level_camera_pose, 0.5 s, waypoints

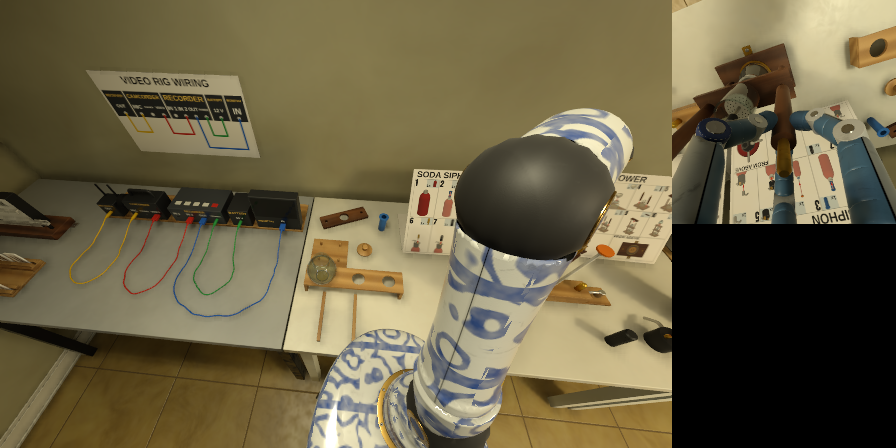R 394 482 329, -1 100 1, -61 -1 79, 15, tips 0 -16 145, 13 7 145, -14 8 145. Base. Camera 1601, 0 77 64, 100 0 0
R599621332499600501439499579015t500500500i500500500m500500500 B500500500

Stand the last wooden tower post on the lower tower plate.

R599626332499600501439499579001t500519489i475486482m525484482
